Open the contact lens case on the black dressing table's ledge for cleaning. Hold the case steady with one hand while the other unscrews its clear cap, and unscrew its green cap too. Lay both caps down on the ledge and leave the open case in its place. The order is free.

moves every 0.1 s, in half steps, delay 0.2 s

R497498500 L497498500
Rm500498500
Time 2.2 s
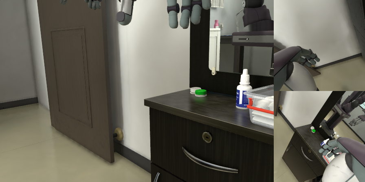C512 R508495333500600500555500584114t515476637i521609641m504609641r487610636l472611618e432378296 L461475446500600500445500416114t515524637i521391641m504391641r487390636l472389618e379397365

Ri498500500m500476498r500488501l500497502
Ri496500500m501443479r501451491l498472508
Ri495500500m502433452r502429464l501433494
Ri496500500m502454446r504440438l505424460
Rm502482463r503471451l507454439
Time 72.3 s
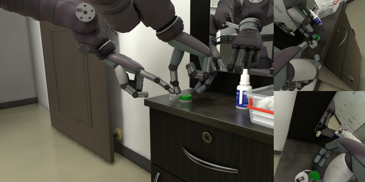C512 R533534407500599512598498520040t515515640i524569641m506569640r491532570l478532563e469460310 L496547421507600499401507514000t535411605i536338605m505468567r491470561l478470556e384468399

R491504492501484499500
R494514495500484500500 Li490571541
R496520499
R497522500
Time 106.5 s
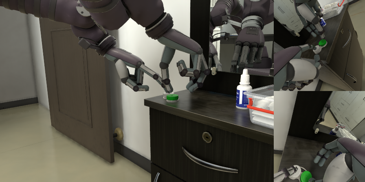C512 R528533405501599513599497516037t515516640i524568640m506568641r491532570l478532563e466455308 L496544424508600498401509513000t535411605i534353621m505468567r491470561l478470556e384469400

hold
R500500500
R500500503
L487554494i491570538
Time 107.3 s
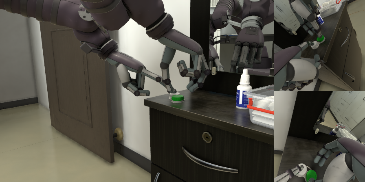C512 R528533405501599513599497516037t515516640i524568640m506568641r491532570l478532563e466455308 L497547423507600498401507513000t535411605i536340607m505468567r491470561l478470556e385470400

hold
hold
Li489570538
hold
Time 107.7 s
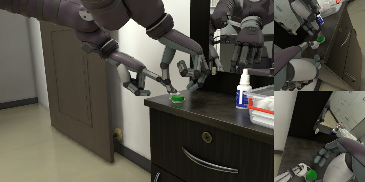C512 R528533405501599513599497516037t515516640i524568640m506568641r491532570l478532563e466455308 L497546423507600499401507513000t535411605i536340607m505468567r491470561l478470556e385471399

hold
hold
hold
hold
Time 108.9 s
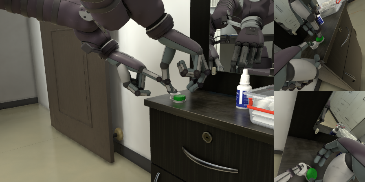C512 R528533405501599513599497516037t515516640i524568640m506568641r491532570l478532563e466455308 L497547423507600499401507513000t535411605i535340607m505468567r491470561l478470556e385471399

R497500500497502500500
R497502500
R497506503494504500500
R497512503493506499500
R496518504490506499500
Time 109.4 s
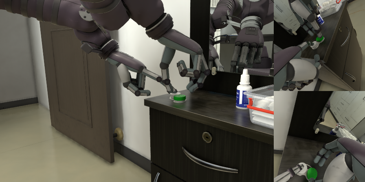C512 R528533405501599512599497515037t515516640i524568640m506568641r491532570l478532563e466455309 L497546423507600499401507513000t535411605i535340607m505468567r491470561l478470556e385471399

R497522503
R499522501494504500500
R499520501497502500500
hold
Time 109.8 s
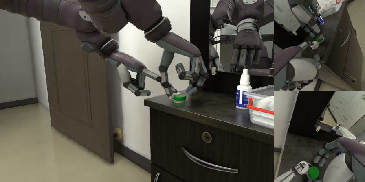C512 R527535405501600507599498512037t515516640i524568640m506568641r491532570l478532563e467457312 L497547423507600499401507513000t535411605i535340607m505468567r491470561l478470556e385471399

hold
hold
Rt500505500i500495500m500495500
hold
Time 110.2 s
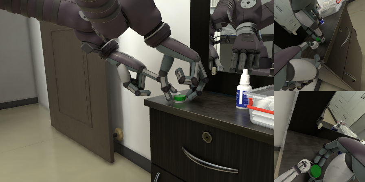C512 R527538405501600506599498512037t515516640i524568640m506568641r491532570l478532563e468458313 L497547423507600499401507513000t535411605i535340607m505468567r491470561l478470556e385471399

Ri500495500m500495500
Ri499499500m500499500
Rt500506499i499498500m500497499r500501498l500500499
Rt500511498i499495499m500495498r500500496l500500497
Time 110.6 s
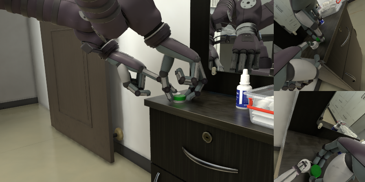C512 R527538405501600506599498512028t515520640i524562640m506563641r491532570l478532563e468458313 L497547423507600499401507513000t535411605i535340607m505468567r491470561l478470556e385471399

Rt501513497i499494498m500494497r500500496
Rm500495498r500500496l500500497
Ri500495499r500501496l500501497
Rt501510498l500501497
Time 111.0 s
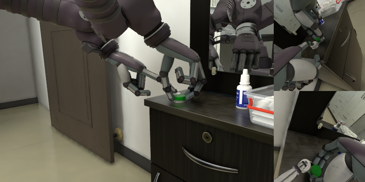C512 R527538405501600506599498512024t515523639i523561640m506561640r491532566l478532560e468458313 L497546423507600499401507513000t535411605i535340607m505468567r491470561l478470556e385471399

Rr500501497l500501497
R503500500t501509499i499496499m500496499r500501497l500501497
Rt501507499i499498499m500497499r500501497l500501497
R506500503500498500500t500505499m500498499r500501497
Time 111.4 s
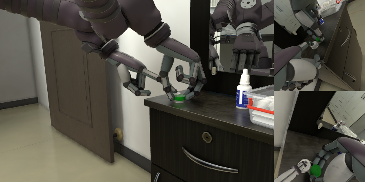C512 R527538405501600506599498512023t515522639i524560640m506561640r491533562l478533556e468458313 L497546423507600499401507513000t535411605i535340607m505468567r491470561l478470556e385471399

R507500501t500504499i500499500m500499500r500501499l499501499
R509500502t500504499i500500501r500500502l500501501
R509500502500498500500i500501500r500500503l500500502
R510500504t502504500m500499500r500499503
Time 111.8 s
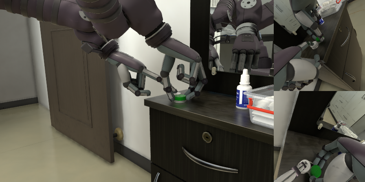C512 R528538405501600506599498512025t514521639i524560640m506561640r491535559l477534554e468458313 L497547423506600499401507513000t535411605i535340607m505468567r491470561l478470556e385471399

R509500505500496500500r500499503l500499502
R509498505t502506500i500498500 Li491571539
R507498504t502508498r500501500
R504500504t502507499r500501498l500500499
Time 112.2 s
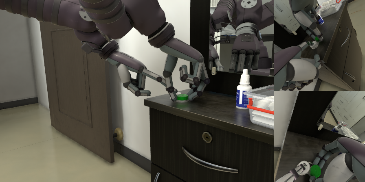C512 R530538406501600506599498514026t514520640i523561640m506561640r491533564l478533556e469459313 L497547423506600499401506513000t535411605i534339606m505468567r491470561l478470556e385471399

R504500504t502505499
Rt502504500r500499500
Rt502503500i500499500m501500500r500499502l500500501 Li494572540
Rl500500502
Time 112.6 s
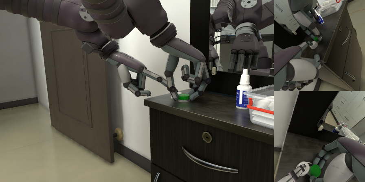C512 R530538407501600506599498515025t514520640i524561641m506560640r491534562l478533556e469460314 L497547423506600499401506512000t535411605i533339606m505468567r491470561l478470556e386471399

Ri500500499r500500502l500499503
R500500500500498500500r500500502 Li494572540
Rt502503500r500499502l500499502
Rm499500500r500499502 Li494572540
Rt501504499
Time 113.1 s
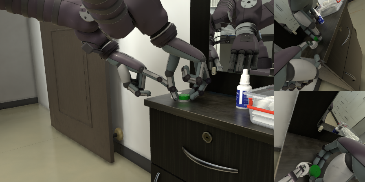C512 R531538407501600506599498515026t514520640i524561640m507561640r491533565l478532559e469460313 L497547423506600499401506512000t535411605i534339606m505468567r491470561l478470556e386471399

R499500501501504499500 Li494572540
R499498501501512499500
R497498503499520499500t501507499i499499500m500499499r500501499l500501499e504508514
R497498503499524499500t501510498i499497499m500497498r500501497l500501497 Li494572540
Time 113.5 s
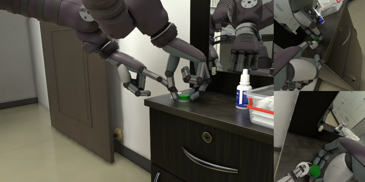C512 R531538407501600506599498515026t514520640i524561640m506561640r491533566l478532559e469460313 L497547423506600499401506512000t535411605i535339606m505468567r491470561l478470556e386471399

R499498504500522500500t502512498i499496499m500496498
R500498503t502510498m500497499r500501497l500501497
Rr500501497l500501497
Rt503509499i500498500m500498500r500501497
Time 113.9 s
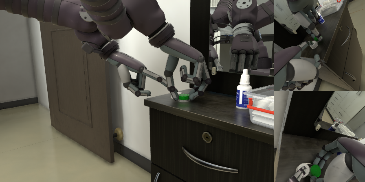C512 R531538407502600506600498502024t513521639i523560640m506559639r491534563l478533556e469461316 L497547423506600499401506512000t535411605i535339606m505468567r491470561l478470556e386471399

Rt505520495i499492497m500493497r500501497
Rt506536488i498485494m500485493r500501499
R499498501t508547480i497479490m499480489r500501499l500501499
Rr500501499
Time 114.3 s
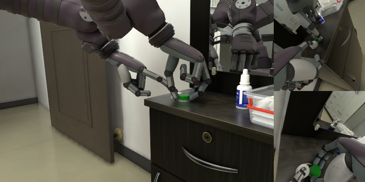C512 R531538407502600506600498501022t513522639i524559639m506559639r491535560l478534554e470461316 L497547423506600499401506512000t535411605i535339605m505468567r491470561l478470556e386471399

Rt508547480i495478491m499479490r500501498l499501499
Rt508546480m500479490l499501499
hold
hold
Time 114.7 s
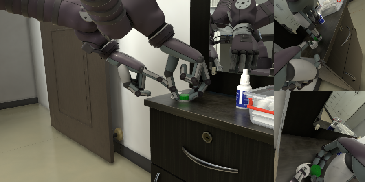C512 R530538407502600506600498501020t512523639i523559640m505558639r491536558l477535553e470461316 L497547423506600499401506512000t535411605i535339605m505468567r491470561l478470556e386471399

Ri498477489
hold
hold
hold
hold
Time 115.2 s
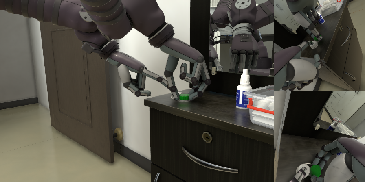C512 R531538407502600506600498501020t512523639i525558640m505558639r491536558l477536552e470461316 L497547423506600499401506512000t535411605i535339605m505468567r491470561l478470556e386471399

hold
R499498501500494500500
R499498501500490500500t509547479 L481552491
R496498502500486500500
R496498502500484500500
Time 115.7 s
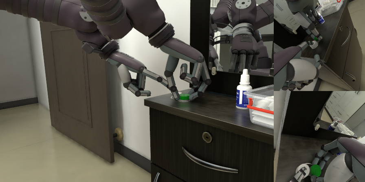C512 R531538407502600506600498502020t513523639i526558640m505558639r491536558l477536552e470461316 L497547423506600499401506512000t535411605i535339605m505468567r491470561l478470556e386471399

R494498503500484500500 L483552490
R494498503500484500500 L483552490
R494498503500484500500t507546479i493476489 L484552491i493572540
R493498505500484500500
